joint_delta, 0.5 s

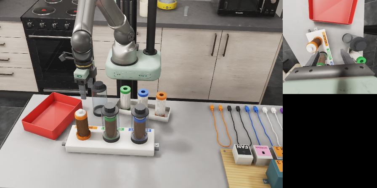R joints 36 30 36 89 -18 67 -79, 573 -99 223, 0 0 -100, -99 13 1, 72. Torso joints 579. Base. Camera 1514 161 911, -81 -3 -59, -5 100 2

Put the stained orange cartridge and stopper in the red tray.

R411614428322490544686500
